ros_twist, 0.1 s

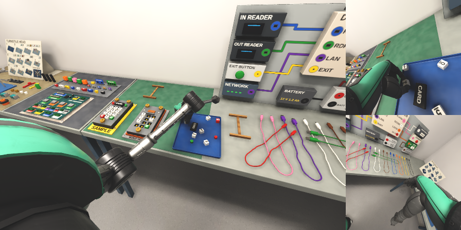R 289 -398 362, -1 1 -100, 94 -34 -1, 96, tips 15 -12 123, 21 106 124, 4 106 125, -13 107 122, -28 104 102. L 577 292 25, 5 3 -100, -67 -74 -6, 5, tips 15 -33 124, 16 -61 125, 6 -44 71, -10 -40 63, -21 -39 57. Base. Camera 97 47 505, 64 43 -64, 54 -84 -3

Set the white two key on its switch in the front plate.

right_twist: {linear: {x: 0.000, y: 0.000, z: 0.000}, angular: {x: 0.00, y: 0.00, z: 0.00}}
right_gripper: {position: 0.096}
right_thumb: {thumb_x: 0.000, thumb_y: 0.000, thumb_z: 0.000}
right_index: {index_x: 0.000, index_y: 0.000, index_z: 0.000}
right_middle: {middle_x: 0.000, middle_y: 0.000, middle_z: 0.000}
right_ring: {ring_x: 0.000, ring_y: 0.000, ring_z: 0.000}
right_little: {little_x: 0.000, little_y: 0.000, little_z: 0.000}
left_twist: {linear: {x: 0.001, y: 0.000, z: 0.099}, angular: {x: 0.00, y: 0.00, z: 0.00}}
left_gripper: {position: 0.000}
left_thumb: {thumb_x: 0.000, thumb_y: 0.000, thumb_z: 0.000}
left_index: {index_x: 0.000, index_y: 0.000, index_z: 0.000}
left_middle: {middle_x: 0.001, middle_y: -0.001, middle_z: -0.023}
left_ring: {ring_x: 0.002, ring_y: 0.000, ring_z: -0.021}
left_little: {little_x: 0.000, little_y: 0.000, little_z: 0.000}
cmd_vel: {linear: {x: 0.000, y: 0.000}, angular: {z: 0.00}}
